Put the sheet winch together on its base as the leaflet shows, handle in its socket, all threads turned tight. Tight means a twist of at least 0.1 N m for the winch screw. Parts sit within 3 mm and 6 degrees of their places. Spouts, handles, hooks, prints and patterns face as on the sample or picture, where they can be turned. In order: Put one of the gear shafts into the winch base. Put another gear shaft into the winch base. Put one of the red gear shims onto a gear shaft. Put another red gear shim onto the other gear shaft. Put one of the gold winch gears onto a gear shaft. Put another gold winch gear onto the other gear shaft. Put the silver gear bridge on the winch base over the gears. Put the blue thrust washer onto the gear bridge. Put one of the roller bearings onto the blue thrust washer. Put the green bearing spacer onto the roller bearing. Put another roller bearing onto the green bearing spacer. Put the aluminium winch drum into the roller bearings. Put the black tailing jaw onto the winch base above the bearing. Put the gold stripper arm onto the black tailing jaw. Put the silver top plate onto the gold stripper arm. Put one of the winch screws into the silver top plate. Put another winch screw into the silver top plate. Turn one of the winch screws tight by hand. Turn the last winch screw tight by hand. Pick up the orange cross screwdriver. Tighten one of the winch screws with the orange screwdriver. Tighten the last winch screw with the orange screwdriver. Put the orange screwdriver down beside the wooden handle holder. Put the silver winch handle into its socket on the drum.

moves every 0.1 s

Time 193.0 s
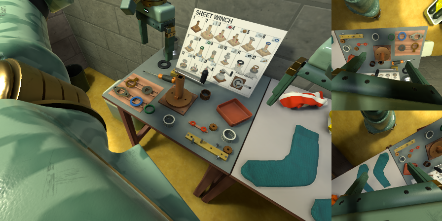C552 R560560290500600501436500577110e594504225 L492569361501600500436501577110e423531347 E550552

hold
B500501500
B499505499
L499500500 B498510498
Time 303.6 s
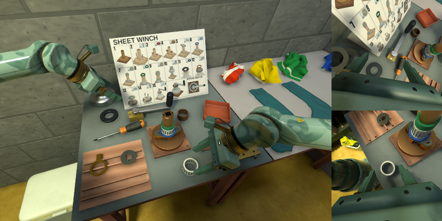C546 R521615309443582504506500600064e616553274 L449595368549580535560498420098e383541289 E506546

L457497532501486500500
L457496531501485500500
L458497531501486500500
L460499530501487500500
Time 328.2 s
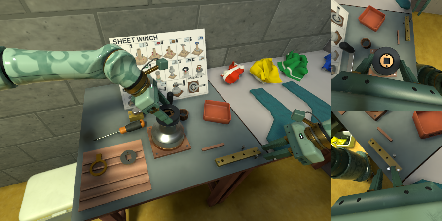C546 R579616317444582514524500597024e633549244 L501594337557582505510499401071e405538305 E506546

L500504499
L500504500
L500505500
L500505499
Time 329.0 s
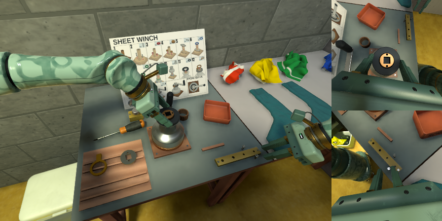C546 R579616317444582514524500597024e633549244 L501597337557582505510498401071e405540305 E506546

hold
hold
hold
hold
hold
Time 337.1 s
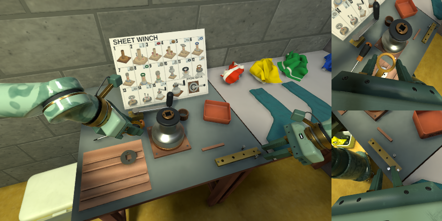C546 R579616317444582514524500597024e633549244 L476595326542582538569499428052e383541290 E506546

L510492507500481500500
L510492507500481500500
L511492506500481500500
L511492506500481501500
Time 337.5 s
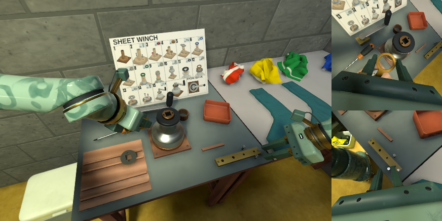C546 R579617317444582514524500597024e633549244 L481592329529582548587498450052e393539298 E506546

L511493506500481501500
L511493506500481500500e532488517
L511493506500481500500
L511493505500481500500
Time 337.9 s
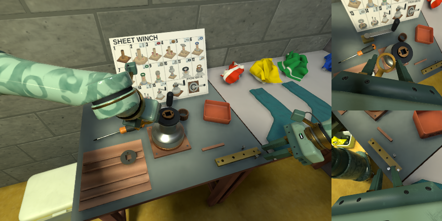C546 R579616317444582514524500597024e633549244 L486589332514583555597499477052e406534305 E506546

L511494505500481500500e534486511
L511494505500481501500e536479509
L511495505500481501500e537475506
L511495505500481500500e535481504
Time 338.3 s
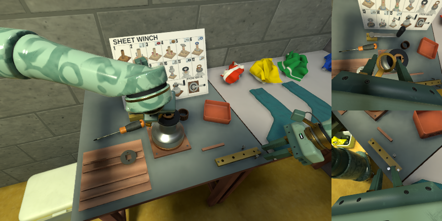C546 R579616317444582514524500597024e633549244 L490587334497583556600500506052e422526309 E506546

L511494505500481500500e533489503
L511495504500481500500e534488501
L512496504500481500500e533487499
L512498504500481500500
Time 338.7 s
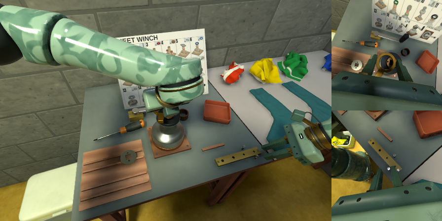C546 R579617317444582514524500597024e633549244 L495585336480583552594500535052e436521310 E506546

L511500504500482500500
L510506503500483500500
L508509503500488500500
L504512501500494500500
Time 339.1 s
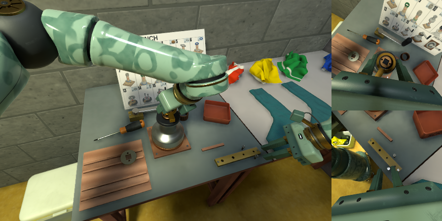C546 R579617317444582514524500597024e633549244 L500588338468583546582501557052e448523310 E506546

L501510500
hold
L500501499
hold
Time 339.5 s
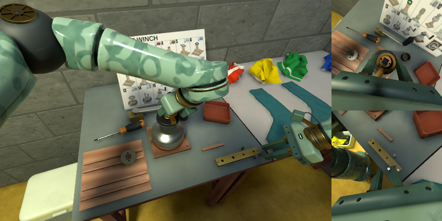C546 R579617317444582514524500597024e633549244 L500591338467583545581500558052e449525310 E506546

hold
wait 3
L499500500
L498501500
L498503501501500501500
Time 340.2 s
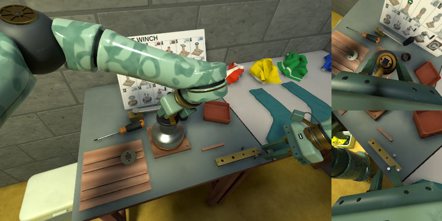C546 R579617317444582514524500597024e633549244 L500591339467583545581500558052e449526310 E506546

L498504501
L499505500
L499505500
L500505500
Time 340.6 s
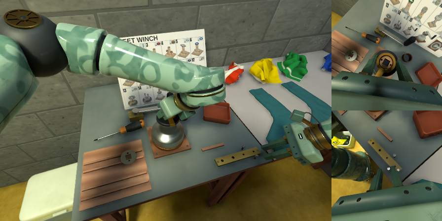C546 R579617317444582514524500597024e633549244 L500594339466582546581501558052e449527310 E506546

L500504500
L500504499
L500504499
L500503499
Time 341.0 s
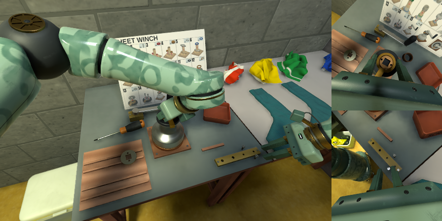C546 R579617317444582514524500597024e633549244 L500595339466582546581500558052e449528311 E506546

hold
L500499500
hold
hold
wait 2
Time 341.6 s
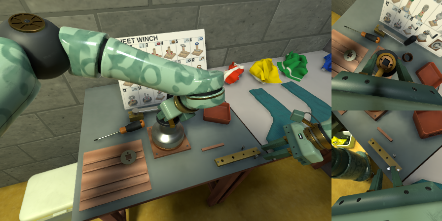C546 R579617317444582514524500597024e633549244 L500595339467582546582501558052e449528311 E506546

hold
L499500499500500500510
hold
hold
hold
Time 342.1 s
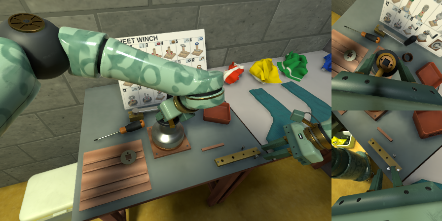C546 R579617317444582514524500597024e633549244 L500595339467582546582501558062e449528311 E506546

L501497498
L503492495
L504486490500500500506
L502482485
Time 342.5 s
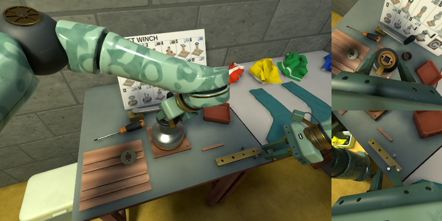C546 R579617317444582514524500597024e633549244 L501591336467582546582501558069e450526310 E506546

L494483480500499500500
L481490476500498500500
L469500473500498500500
L461509470500498500500
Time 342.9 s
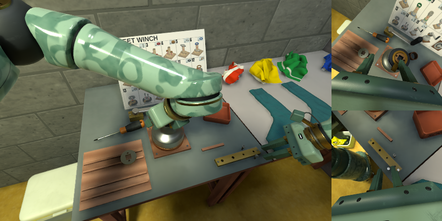C546 R579617317444582514524500597024e633549244 L491589326466582546580500559068e444521310 E506546

L460519471500498500500
L463530475499498500500e478510502
L466539479499498500500e484515502
L470543483500498500500e488519503
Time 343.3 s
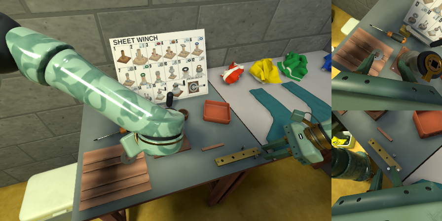C546 R579617317444582514524500597024e633549244 L476602316465582545579500562068e433526311 E506546

L475542488500498500500e492519503
L480538494e495520502
L486530499499499500500
L492521502
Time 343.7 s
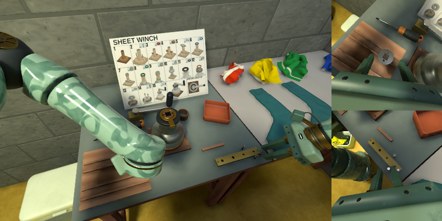C546 R579617317444582514524500597024e633549244 L468617314464582544577500563068e430534312 E506546

L496511503
L499504501
L500500500
hold
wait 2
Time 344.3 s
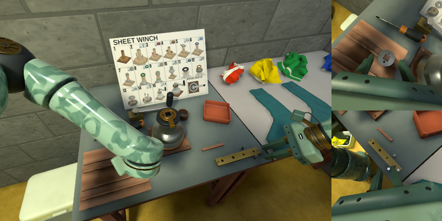C546 R579617317444582514524500597024e633549244 L468620314464582544578500563068e430536312 E506546

L498503503501500501500
L496506506
L495510506
L495512506501500501500
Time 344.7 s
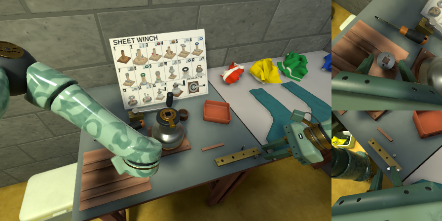C546 R579617317444582514524500597024e633549244 L466623317463582545577500563068e429538312 E506546

L497510504
L499507501
hold
hold
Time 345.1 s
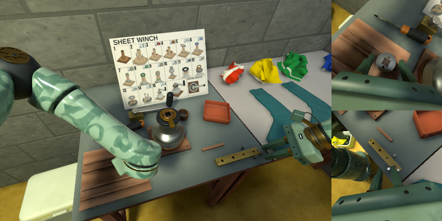C546 R579617317444582514524500597024e633549244 L466626318463581545578500563068e429540312 E506546

hold
L500500500500500500480
hold
hold
hold
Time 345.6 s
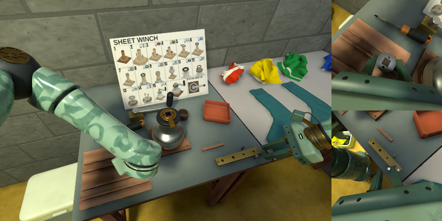C546 R579617317444582514524500597024e633549244 L466626318463581545577500563053e430540312 E506546

L500497500
L500492500
L501484501500502499500
L503476502500506500500
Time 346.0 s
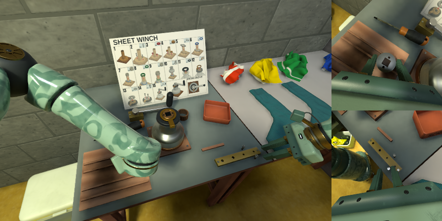C546 R579617317444582514524500597024e633549244 L466622318464581546578500562053e428538312 E506546

L505473504500511500500
L508476506500516500500
L509480506500518500500
L509482506500519500500
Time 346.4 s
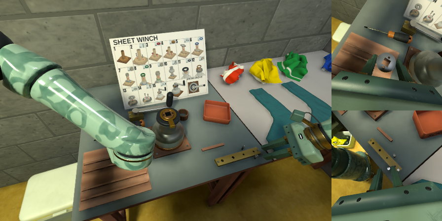C546 R579617317444582514524500597024e633549244 L469612320475582552590500544053e425529310 E506546

L510483507500519500500
L510483507501519500500
L510483506501519500500
L510484505500519500500e485487493
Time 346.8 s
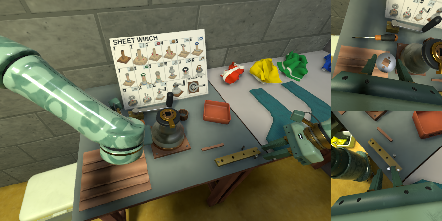C546 R579617317444582514524500597024e633549244 L473605323490581558599500516053e419522308 E506546

L509484505500518500500e484487492
L510484506500519500500e483488491
L510484506500519499500
L510485505500519499500
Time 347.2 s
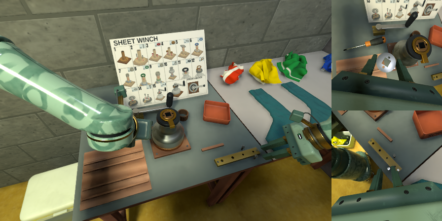C546 R579618317444582514524499597024e633549245 L478599326507581558599500488053e412518305 E506546

L510486505500519500500
L511486505500518500500
L511486505500518500500
L511486505500519500500
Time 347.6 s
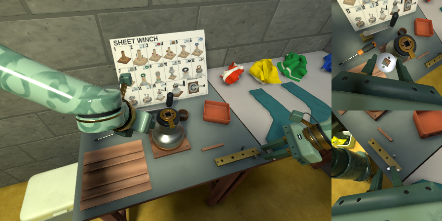C546 R579618317444582514524500597024e633549245 L482594328521582554593500464053e405516301 E506546

L512487505500519500500
L512488505501519500500e493495494
L512490504501519499500e495493494
L512491504500519499500e498496496
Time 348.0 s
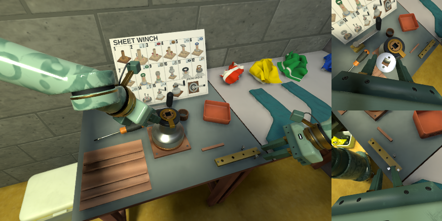C546 R579617317444582514524500597024e633549244 L488588330537581545577500436053e402513298 E506546

L512495504500517500500
L511501504500515500500
L507508502500511500500
L503512501500506500500
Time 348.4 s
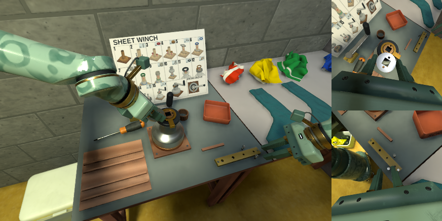C546 R579617317444582514524500597024e633549244 L492588332546581535560500420053e402514298 E506546

L500511500
hold
hold
hold
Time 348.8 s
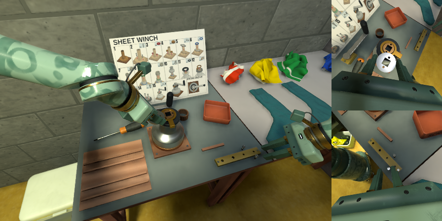C546 R579617317444582514524500597024e633549244 L493591332547581534559500419053e402516299 E506546

hold
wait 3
L504500502
L508501505
L512501508
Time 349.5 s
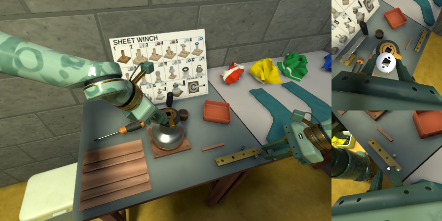C546 R579617317444582514524500597024e633549244 L495592334547582534559500419053e404516300 E506546

L515500509
L515500510
L513501510500499500500
L510502507
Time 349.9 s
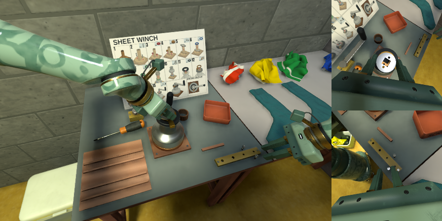C546 R579617317444582514524500597024e633549244 L501592338546582534560499420053e411517303 E506546

L506502503
L502500501
L500499500e504496500
Le504495500
